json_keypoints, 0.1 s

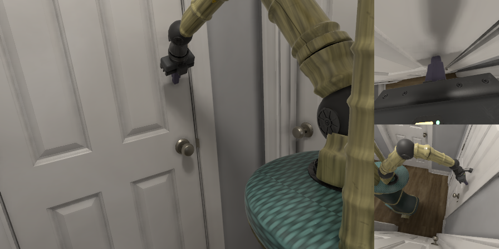R 743 24 1199, 67 -13 -73, 0 -99 17, 0. Camera -230 436 1358, 87 -39 -30, -44 -89 -11
{"arm": {"points": [662.3, 39.6, 1286.9, 742.9, 34.2, 1197.6, 742.9, 14.5, 1201.0]}}

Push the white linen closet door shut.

{"arm": {"points": [659.5, 39.5, 1286.7, 740.9, 34.4, 1198.1, 740.9, 14.7, 1201.6]}}
